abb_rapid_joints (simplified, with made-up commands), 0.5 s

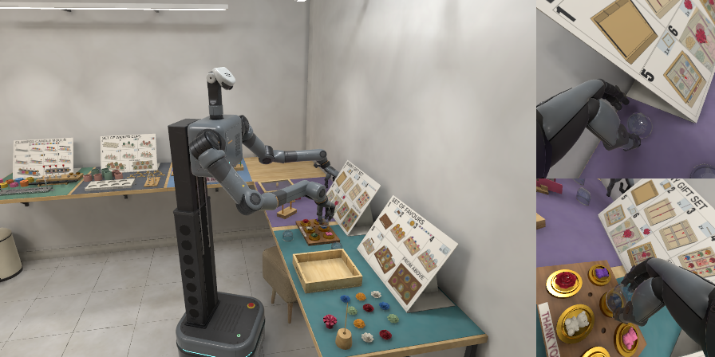R joints 37 12 -54 78 39 -53 -3, 558 105 70, 0 -1 -100, 50 87 -1, 43, tips 17 17 124, 26 78 124, 6 76 125, -14 43 56. L joints 17 38 13 64 52 -60 -35, 575 555 72, 0 -1 -100, -99 16 0, 63, tips 17 -7 123, 27 -87 125, 6 -87 125, -13 -40 66. Torso joints 786. Base. Camera 652 -1449 871, -23 91 -35, 97 24 -1
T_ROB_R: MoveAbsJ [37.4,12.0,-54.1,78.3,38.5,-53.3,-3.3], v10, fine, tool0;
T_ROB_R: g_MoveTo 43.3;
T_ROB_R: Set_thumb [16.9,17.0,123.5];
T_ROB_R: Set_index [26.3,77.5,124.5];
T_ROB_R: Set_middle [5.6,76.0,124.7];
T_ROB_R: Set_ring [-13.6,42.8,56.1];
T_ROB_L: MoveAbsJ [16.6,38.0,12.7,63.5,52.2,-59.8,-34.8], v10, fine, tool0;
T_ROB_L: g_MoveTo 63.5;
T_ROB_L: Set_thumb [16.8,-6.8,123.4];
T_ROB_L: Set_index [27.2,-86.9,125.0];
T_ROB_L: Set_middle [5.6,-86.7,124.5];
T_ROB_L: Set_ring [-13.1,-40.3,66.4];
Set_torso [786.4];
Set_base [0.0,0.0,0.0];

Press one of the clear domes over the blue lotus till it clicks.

T_ROB_R: MoveAbsJ [37.2,11.2,-54.6,75.8,38.5,-51.4,-4.2], v30, fine, tool0;
T_ROB_R: g_MoveTo 28.1;
T_ROB_R: Set_thumb [18.9,41.0,118.5];
T_ROB_R: Set_index [25.3,64.6,122.5];
T_ROB_R: Set_middle [5.6,65.0,121.8];
T_ROB_R: Set_ring [-13.4,42.4,56.4];
T_ROB_L: g_MoveTo 63.6;
T_ROB_L: Set_thumb [16.9,-6.6,123.4];
T_ROB_L: Set_index [27.1,-87.1,125.0];
T_ROB_L: Set_middle [5.6,-86.9,124.6];
T_ROB_L: Set_ring [-13.2,-40.3,66.5];
